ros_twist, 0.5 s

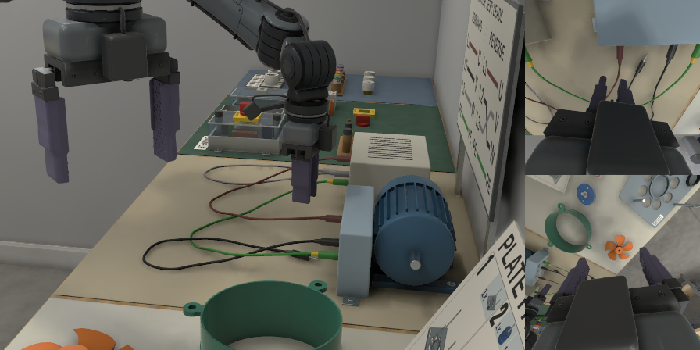R 340 -280 303, 0 0 -100, -42 -91 0, 94. L 295 222 87, 1 0 -100, 14 -99 0, 23. Base. Camera 754 -745 513, -46 82 -35, 87 49 1

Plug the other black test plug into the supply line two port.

right_twist: {linear: {x: 0.000, y: 0.000, z: 0.000}, angular: {x: 0.00, y: 0.00, z: 0.00}}
right_gripper: {position: 0.094}
left_twist: {linear: {x: 0.027, y: -0.121, z: -0.002}, angular: {x: 0.01, y: -0.01, z: -0.09}}
left_gripper: {position: 0.023}
cmd_vel: {linear: {x: 0.000, y: 0.000}, angular: {z: 0.000}}
